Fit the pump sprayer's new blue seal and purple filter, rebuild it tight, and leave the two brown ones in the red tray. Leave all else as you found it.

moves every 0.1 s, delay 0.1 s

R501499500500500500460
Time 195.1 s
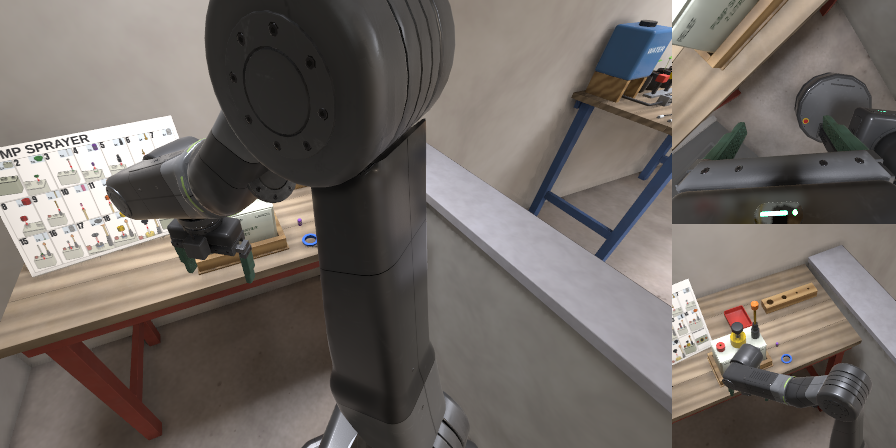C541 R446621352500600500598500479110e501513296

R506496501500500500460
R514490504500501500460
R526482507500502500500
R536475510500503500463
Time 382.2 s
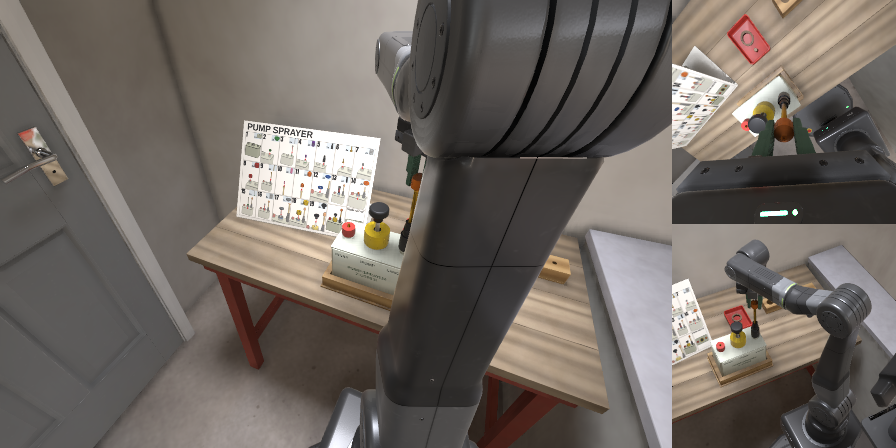C543 R538596379500600500548500412025e521515290

R500501499500555501500
R500501499500555500500
R500501500500555500500
R500501500500555501500
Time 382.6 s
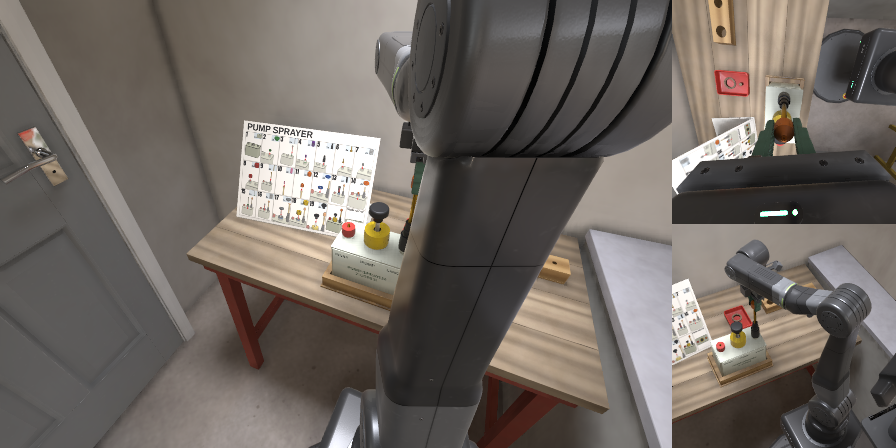C543 R538596379500600500467500406025e521515290

R500501499500555501500
R500501499500555500500
R500501499500552500500
R500501500500532500500
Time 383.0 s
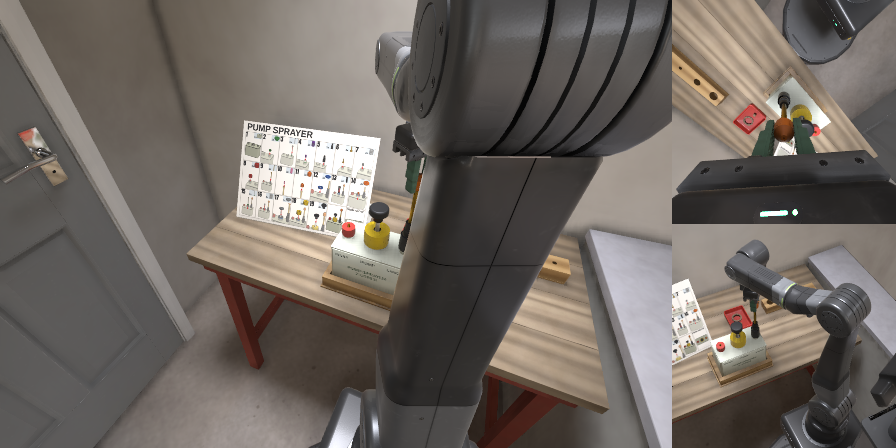C543 R538596379500600500408500460025e521515290

R500501500500511500500
hold
hold
R500501499500500500518
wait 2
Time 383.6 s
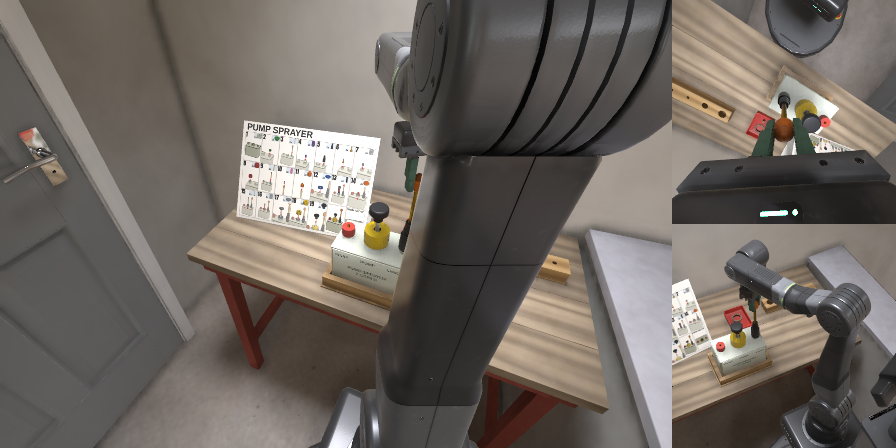C543 R538596379500600500402500478025e521515291

hold
hold
hold
R500500500500497501500
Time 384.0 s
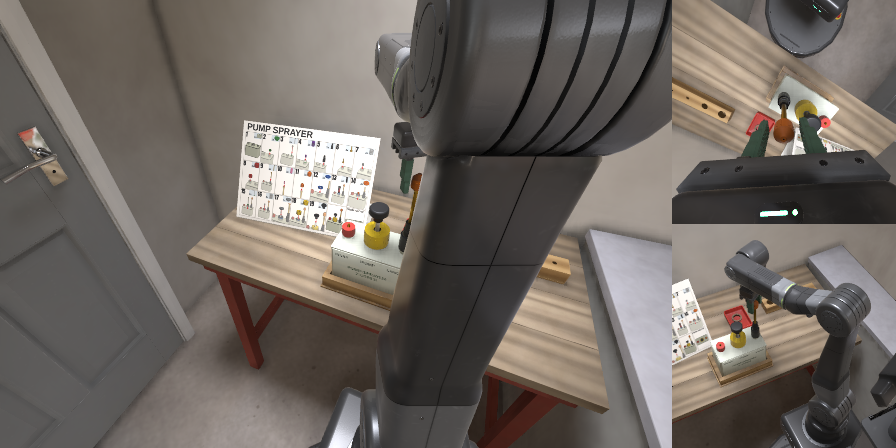C543 R538596379500600500402500478043e521515290

R500500500500477501500
R500499499500456500500
R500499499500447500500
R500500499500446500500
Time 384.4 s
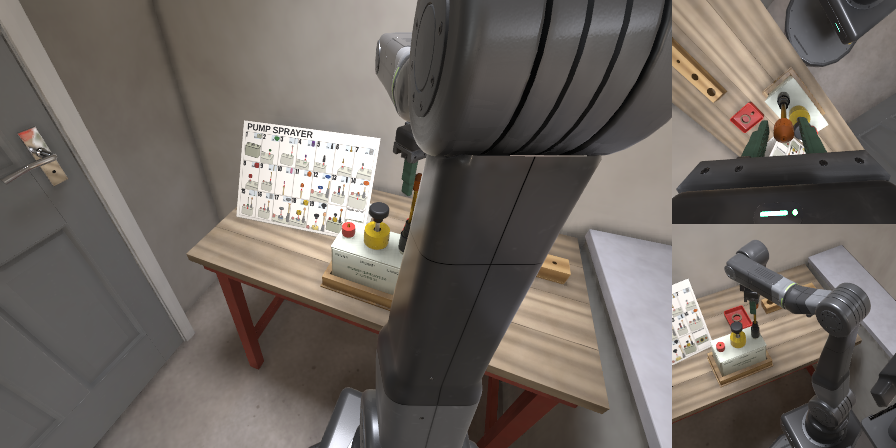C543 R538596379500600500421500438043e521515291

R500500500501446500500
R500499500501445500500
R500499499500445500500
R500500499500445500500
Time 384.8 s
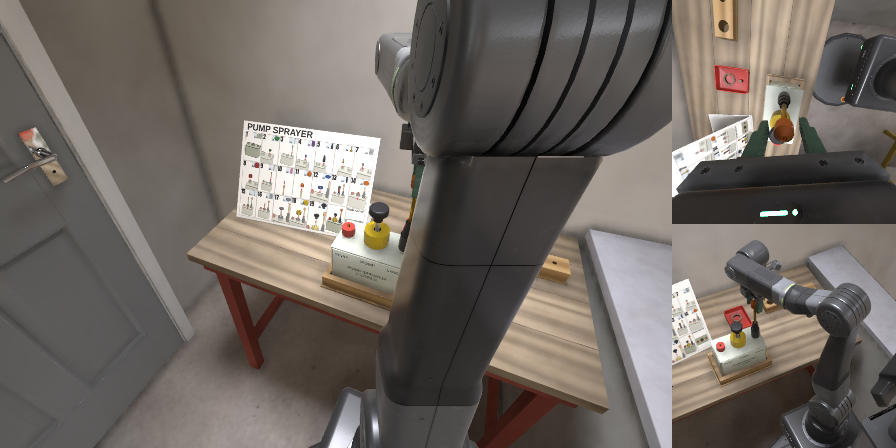C543 R538596379500600500493500400043e521515290

R500500500500445500500
R501500500500446500500
R501500499500446500500
R500500499500445500500
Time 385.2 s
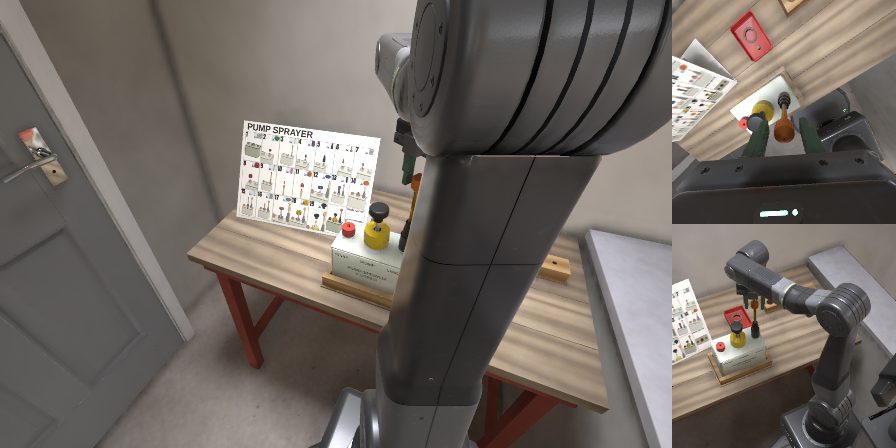C543 R538596379500600500570500428043e521515291

R500499499500445500500
R500499500500446500500
R500500500500446500500
R500500499500445500500
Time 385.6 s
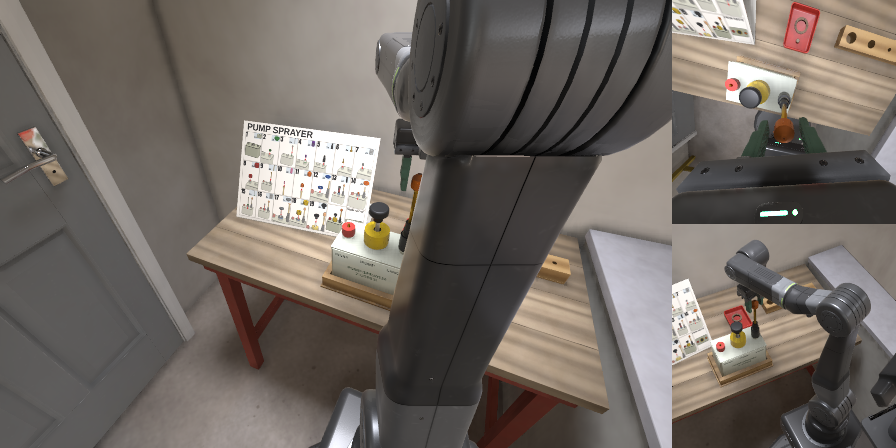C543 R538596379500600500600500504043e521515291

R500500499500445500500
R500499499500446500500
R500500500500446500500
R500500500501445500500
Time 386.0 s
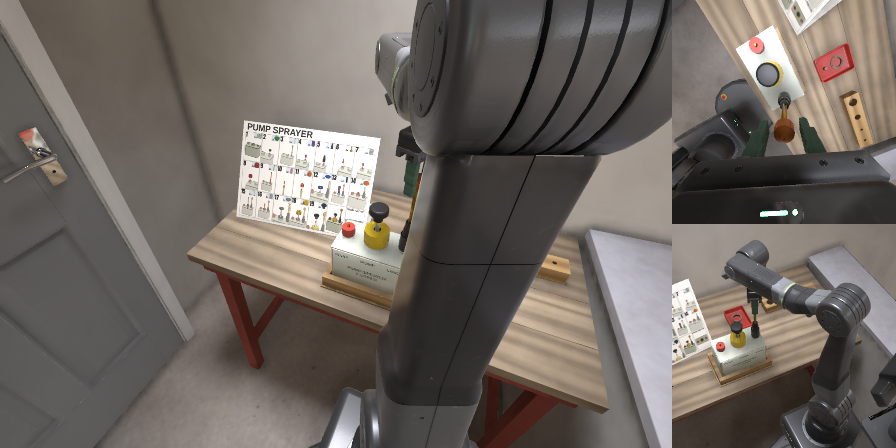C543 R538596379500600500564500577043e521515291

R500500499501445500500
R500499499500446500500
R500499500500446500500
R500500500500445500500
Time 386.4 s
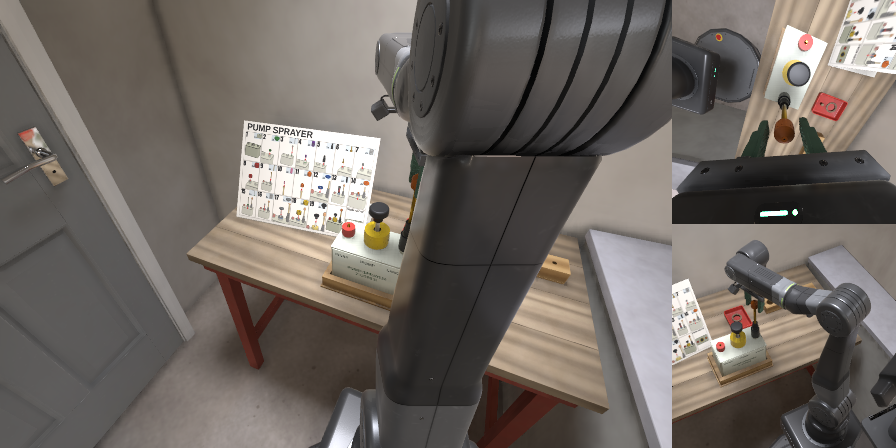C543 R537596379500600500486500599043e521515291

R501500499500445500500
R501500499500445500500
R500499499501446500500
R500499499501450500500
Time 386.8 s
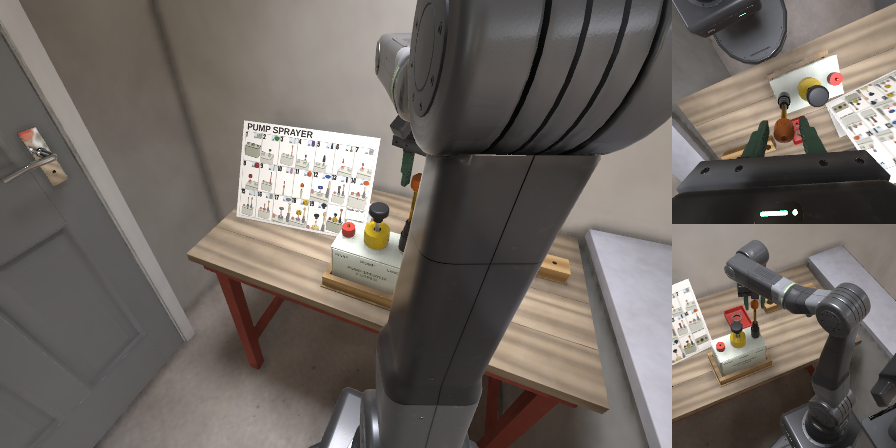C543 R538597379500600500417500556043e521515291

R500500499500468500500
R500500500
hold
R500499499500500500460
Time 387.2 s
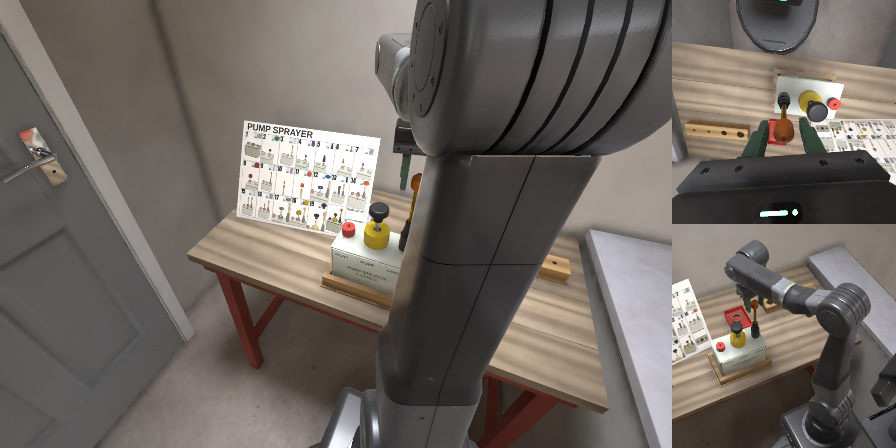C543 R538596379500600500402500520043e521515291

R500500499500500500460
R500500500500500500460
R500500500500500500472
R500500499500504500500
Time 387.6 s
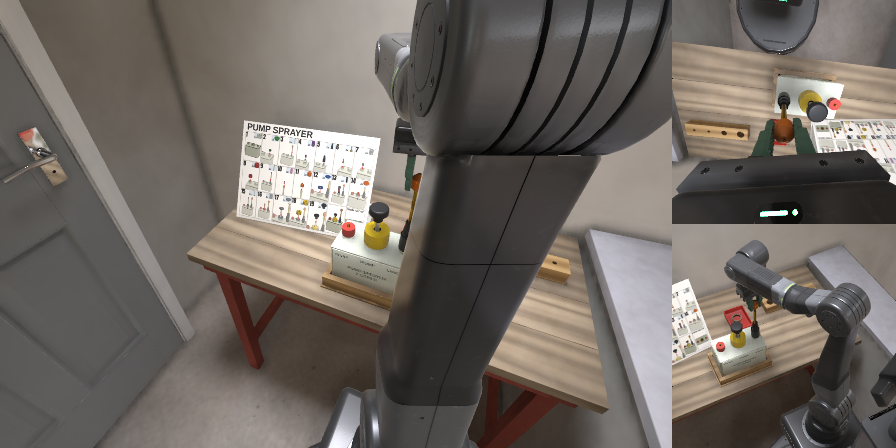C543 R538596379500600500402500520025e521515291

R500500499500524500500
R500500500500544500500
R500500500500553500500
R500500499500554500500
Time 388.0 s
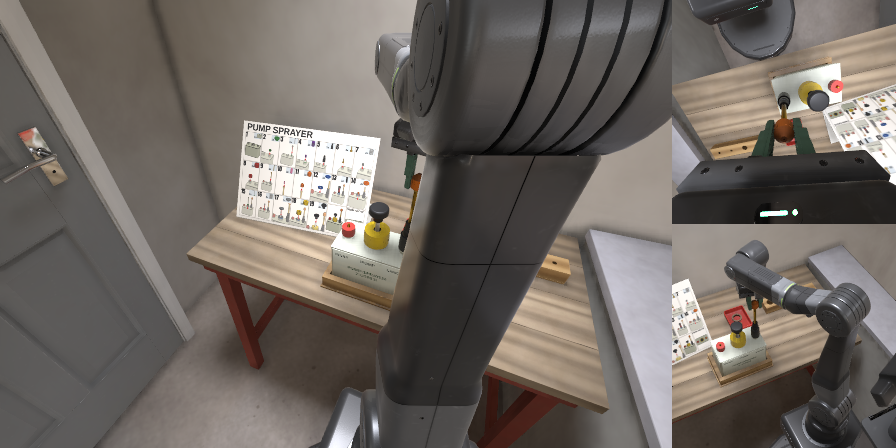C543 R538596379500600500421500561025e521515291

R500500499500555500500
R500500500500555500500
R500500500500554500500
R500500499500554500500
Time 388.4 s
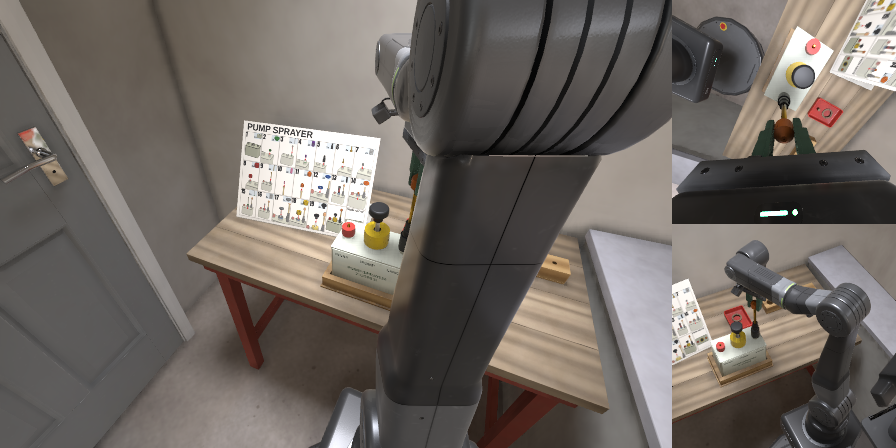C543 R538597379500600500492500600025e521515291

R500500499500555500500
R500500499500555500500
R500500499500555500500
R500500499500555500500
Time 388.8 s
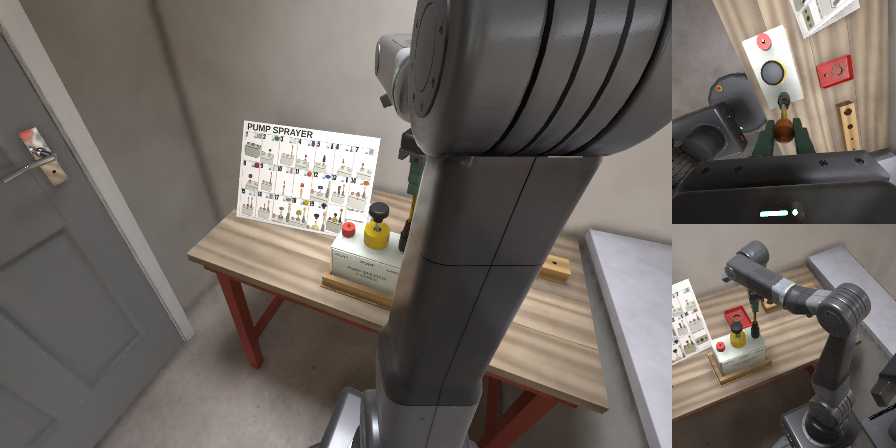C543 R538597379500600500569500572025e521515290

R500500499499555500500
R500500499499554500500
R500500499500554500500
R500500499500555500500
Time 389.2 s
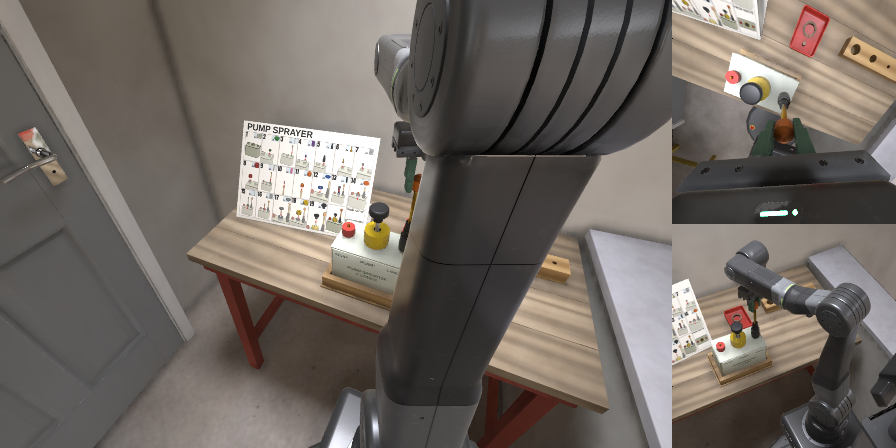C543 R538597379500600500600500498025e521515291

R500500499500555501500
R500500500500555501500
R500500500500555500500
R500500499500554500500
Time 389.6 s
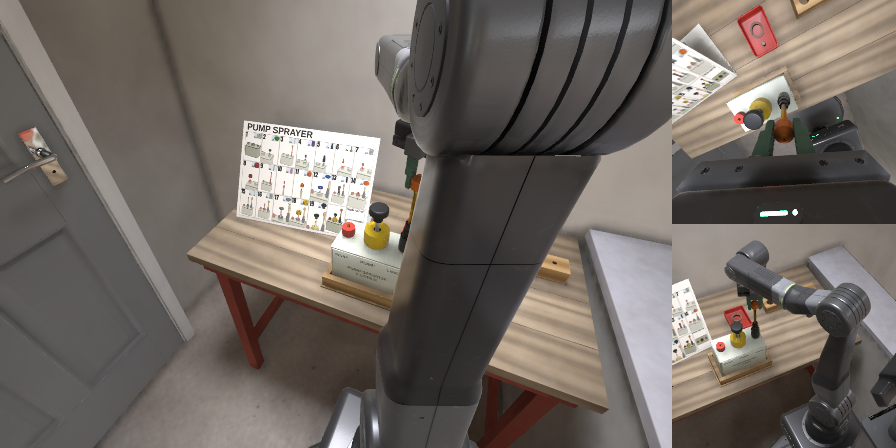C543 R538597379500600500565500424025e521515291

R500500499500554501500
R500500500500555500500
R500500500500555500500
R500500499501555500500
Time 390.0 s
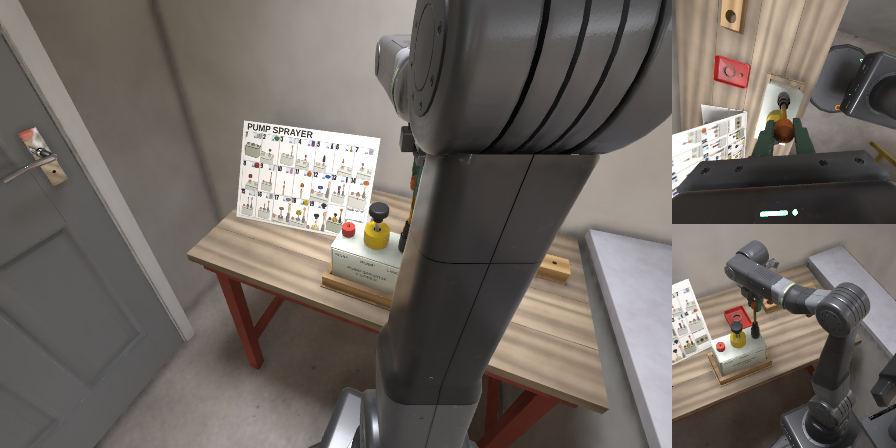C543 R538597379500600499487499401025e521515291

R500500499501555500500
R500500500500554500500
R500500500500554500500
R500500500500551500500
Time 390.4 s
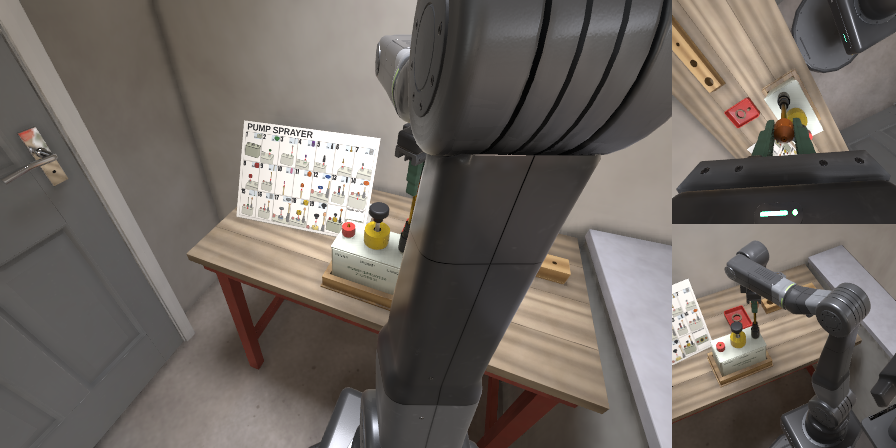C543 R538597379500600500418500443025e521515291

R500500500500532500500
R500500500500511500500
hold
hold
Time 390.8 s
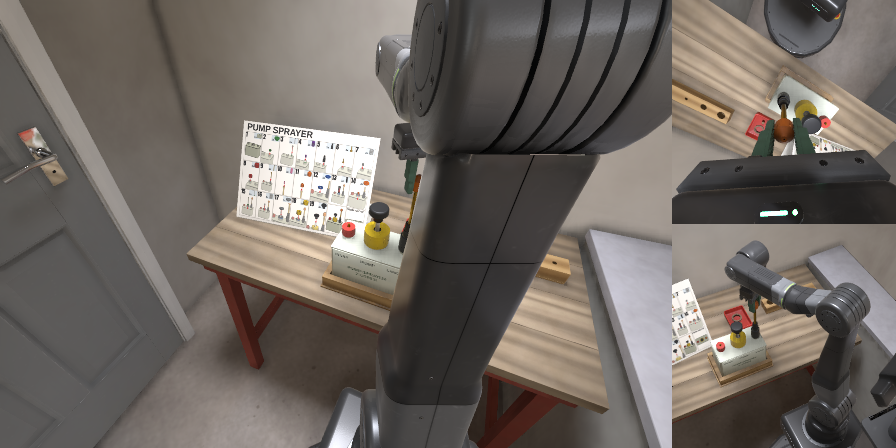C543 R538597379500600500402499479025e521515291

R500500500500500500518
hold
hold
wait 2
R500499499
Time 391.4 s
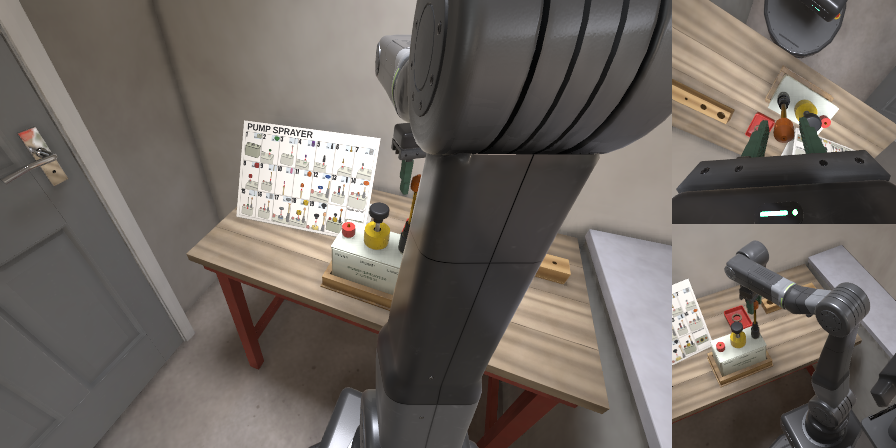C543 R538597379500600500402499479043e521515291

R500499499500487500500
R500500499501465500500
R500500499501451500500
R500499499500446500500
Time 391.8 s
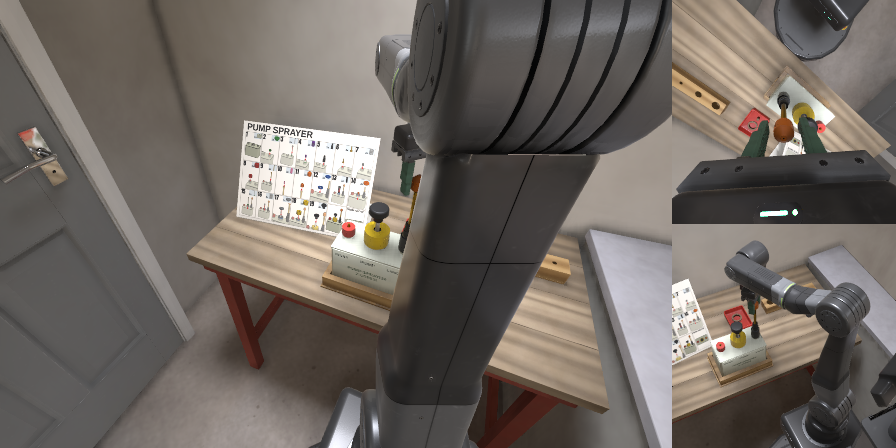C543 R538597379500600500411500455043e521515291

R500499500500445500500
R500500500500445500500
R500500499500446500500
R500500499500446500500
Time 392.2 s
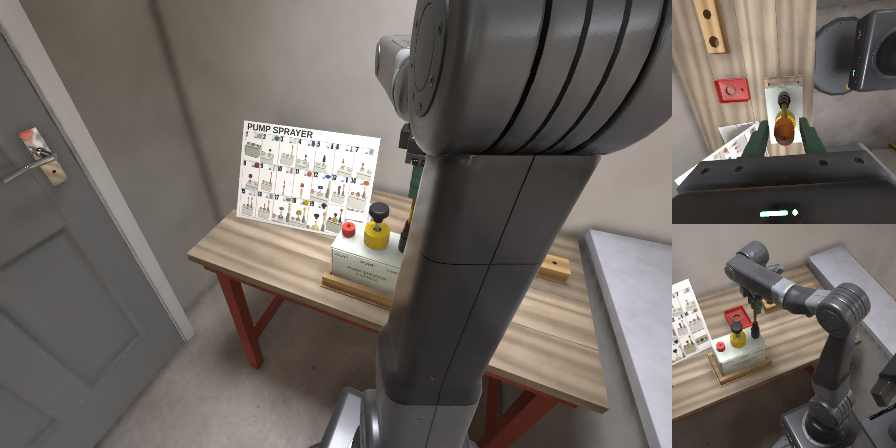C543 R538597379500600500473500404043e521515291

R501499499500445500500
R501499499500445500500
R500500500500446500500
R500500500500446500500
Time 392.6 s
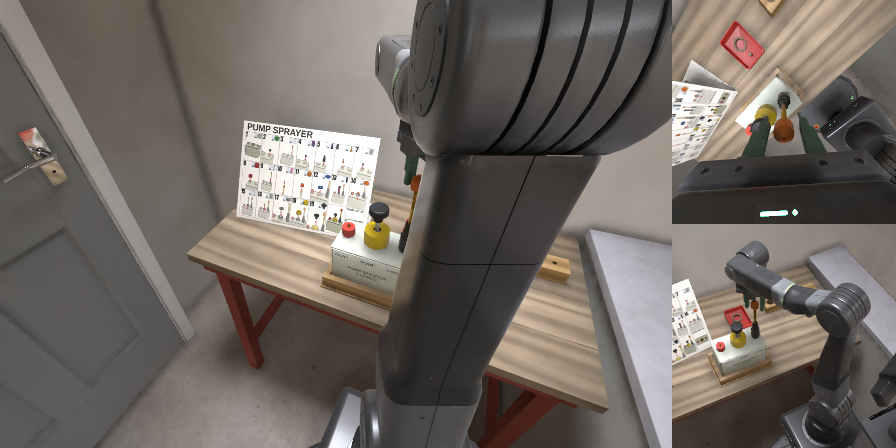C543 R538597379500600500553500415043e521515291

R500500499500445500500
R500500499500445500500
R500500499500445500500
R500499500500445500500
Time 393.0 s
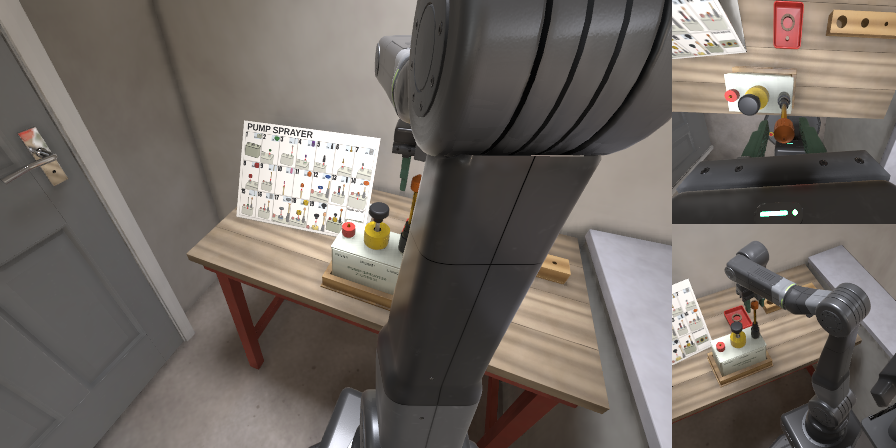C543 R538597379500600500599500483043e521515291

R500499500500446500500
R500500499500446500500
R500500499500445500500
R500499499500445500500
